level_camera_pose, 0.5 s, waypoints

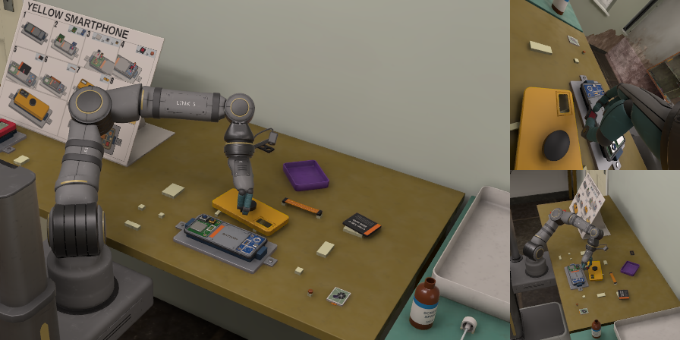R 28 938 1329, 0 100 1, 6 1 -100, 8, tips 15 24 91, 15 52 92, 6 38 53. Base. Camera 991, 3 53 85, 100 -6 0
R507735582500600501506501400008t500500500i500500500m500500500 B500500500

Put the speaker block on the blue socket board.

R509737556500600500452500413000t500505498i501495498
